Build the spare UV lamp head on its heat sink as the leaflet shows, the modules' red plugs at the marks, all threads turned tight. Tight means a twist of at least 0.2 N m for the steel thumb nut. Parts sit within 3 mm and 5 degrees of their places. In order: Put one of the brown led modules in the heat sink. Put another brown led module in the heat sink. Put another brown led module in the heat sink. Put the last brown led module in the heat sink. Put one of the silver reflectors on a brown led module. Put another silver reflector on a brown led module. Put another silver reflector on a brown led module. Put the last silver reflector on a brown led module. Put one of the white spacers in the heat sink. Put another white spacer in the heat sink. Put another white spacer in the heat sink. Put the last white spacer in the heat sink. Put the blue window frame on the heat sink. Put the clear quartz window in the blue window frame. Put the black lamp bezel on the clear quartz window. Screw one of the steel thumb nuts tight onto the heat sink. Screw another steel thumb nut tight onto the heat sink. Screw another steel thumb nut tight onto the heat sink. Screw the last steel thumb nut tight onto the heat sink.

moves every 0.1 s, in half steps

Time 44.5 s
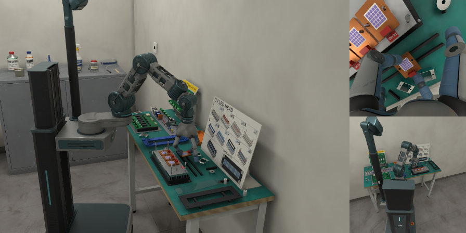C521 R516687619500600500587500548038t500471656i604500653m500529656r402500656e462585651

R483408446500508500500
R475428410500510500500
R467458383502512500500
R465484375502514500500
R464506373500512502500
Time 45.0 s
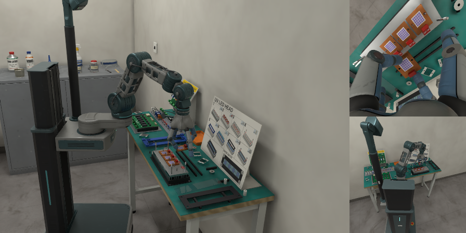C521 R509671596501600500592499540038t500471656i598500656m500529656r402500656e456583640

R467520383500508502500
R478536422500504500500
R489542463498502498500
R497530490
hold
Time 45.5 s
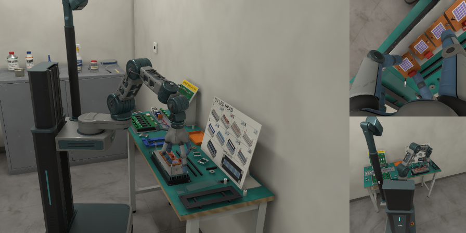C521 R504679578500600500593500537038t500471656i598500656m500529656r402500656e458588628

R500500500
hold
hold
hold
R502504502501492506500
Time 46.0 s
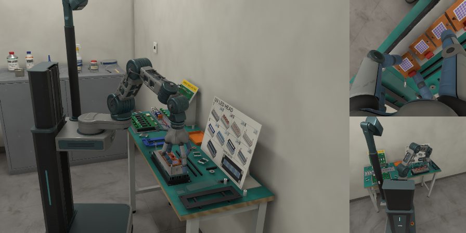C521 R504679578500600500593500536038t500471656i598500656m500529656r402500656e458588628

R504512501499484512500
R506518501499484510500
R504522501501490508500
R502522500500494504500
R502524500
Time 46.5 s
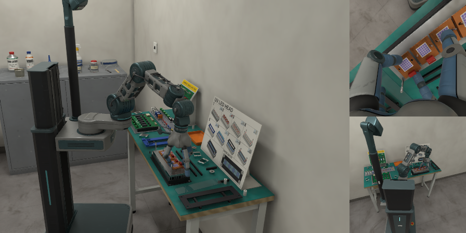C521 R505684579493600500588506546038t500471656i598500656m500529656r402500656e463591626

R498514500
R498504500
hold
hold
Rt500507498m500491497
Rt500499500m500499500
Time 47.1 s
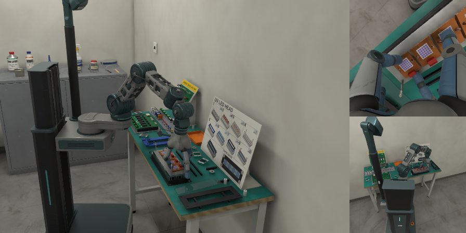C521 R505686579493600500588506546038t500471656i598500656m500529656r402500656e463592626

R500500498t500498500m500502500
Rt500496500m500504500
Rt500494500i507500496m500506500r492500496
Rt500494501i515500491m500507501r485500491
R500500502i518500488m500505501r482500488
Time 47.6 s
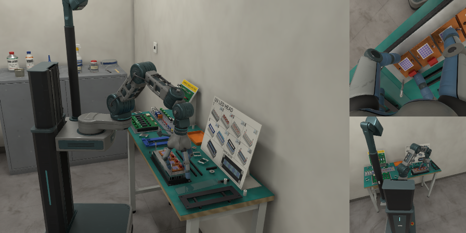C521 R505686578493600500588506546051t500465657i604500652m500535657r396500653e463592626

Rt500497501i514500490r483500488
Ri511500491m500503501r488500491
Rm500503501r492500494
Ri504500497m500504501r496500496
hold
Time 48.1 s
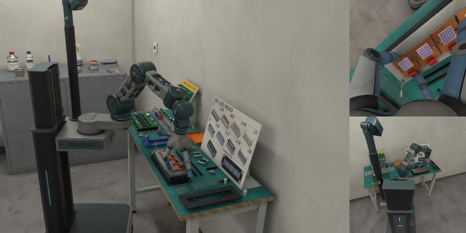C521 R505686579493600500588506546056t500462658i622500640m500537657r377500639e463592626

Ri502500499m500504501r499500499
Ri502500498m500504501
R500492500
R500480500i501500499
R500460500500500498500m500500501
R500438500500500496500m500498500
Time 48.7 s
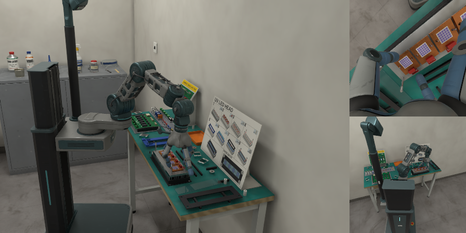C521 R505682579493600500588506547059t500462658i624500638m500540658r376500639e462590627

R498432500501500492500
R498446500501500490500
R498468500501500492500m500499499
R500486500
hold
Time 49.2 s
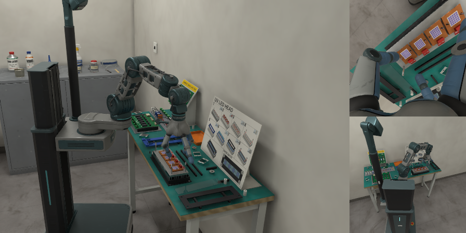C521 R505670579500600500588500547057t500462658i624500638m500538657r376500639e456586629

hold
hold
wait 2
R502500502
hold
hold
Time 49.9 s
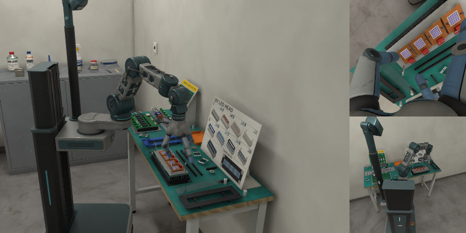C521 R505670579500600500588500547057t500462658i624500638m500538657r376500639e456586629

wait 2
R502500502
R507500509500498500500
R515498520500496500500
R520496532500494500500
R525496541500492500500
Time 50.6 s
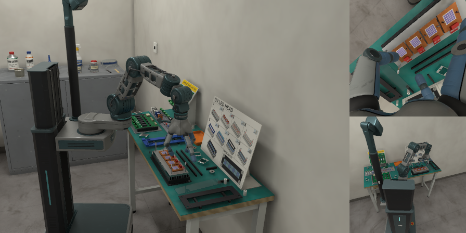C521 R508670583500600500587500549057t500462658i624500638m500538657r376500639e457586631

R531496553500488500500e504490520
R534494564500486500500e501486522
R533494574500486500500e499486524
R533494585500484500500e497486529
R530494595502482500500e493486529
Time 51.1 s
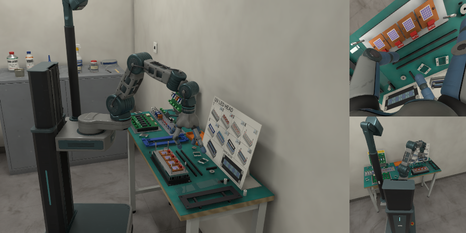C521 R516668600500600499581501559057t500462658i624500638m500538657r376500639e458582638

R523492602502480500500e490484529
R515492609502478500500e484484530
R508494614500476500500e479484529
R496496617502476500500e473486527
R484496619502476500500e468486522
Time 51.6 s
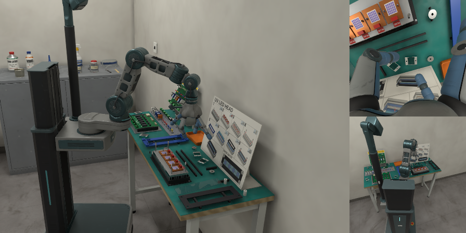C521 R520667629500600499567501574057t500462658i624500638m500538657r376500639e453578646

R472498620502474500500e464488519
R460498616502474500500e459488513
R449500609502474502500e457490507
R440500602502474502500e456490501
R431502593502474502500e453492496
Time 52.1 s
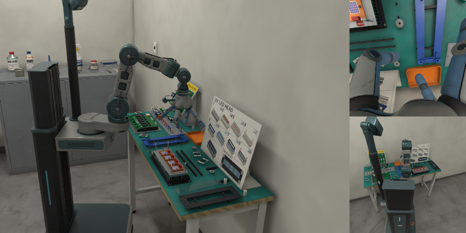C521 R509667659500600499548500588057t500462658i624500638m500538657r376500639e442575650

R422504584502474502500e452492488
R417504575502474502500e454494484
R415506565502476502500e457496479
R414506553500476502500e461498475
R415508543500476502500e464498472
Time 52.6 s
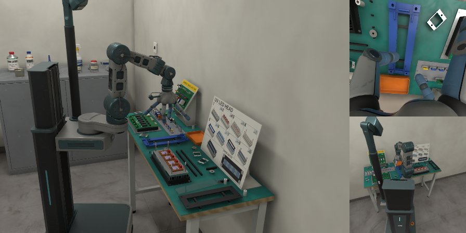C521 R488668678501600499527501596057t500462658i624500638m500538657r376500639e430574646

R419508532502478502500e468498470
R422508524502480502500e472500469
R428508517500482502500e476500471
R435508512500484502500e480502472
R444506507500486502500e485502476
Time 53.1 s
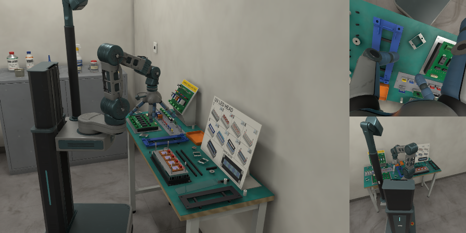C521 R468670685501600499509500600057t500462658i624500638m500538657r376500639e422574638

R452506502500488502500
R460506501500490502500
R468504502500492502500
R478502501500494502500
R486502500
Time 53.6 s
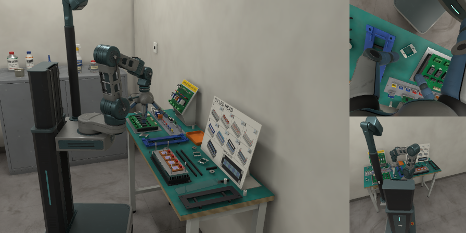C521 R458671685501600500501500600057t500462658i624500638m500538657r376500639e420574633

hold
hold
hold
R502516498500508500500t500505500m500496500
R502534498502520500500
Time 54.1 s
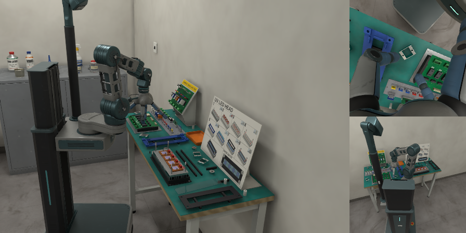C521 R457674685500600500505500600052t500465658i624500638m500536657r376500639e420574633

R500556498500534500500m500496500
R500572498500540500500t500503499i499500501m500496499
R500580500500528500500t500506498i496500504m500491497r502500502e538502546
R500578500t500502500i500500501m500498500r500500499
R498562496t500503499i498500502m500495499r501500501
